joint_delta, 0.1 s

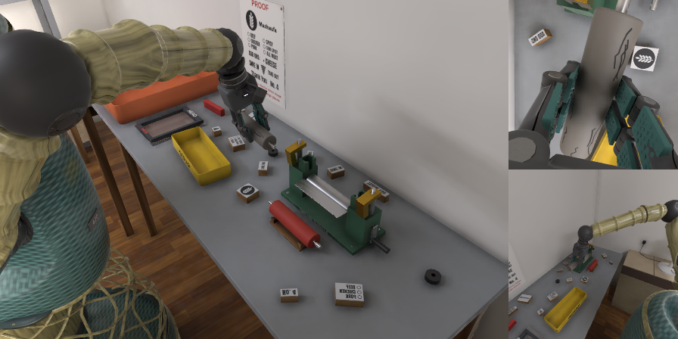R joints 140 12 66 106 125 59 136, 601 184 188, 21 16 -96, -80 -54 -26, 39. Torso joints 410. Camera 692 -680 722, -9 79 -61, 100 6 -6

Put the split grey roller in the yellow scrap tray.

R504470513521507488549489 T499
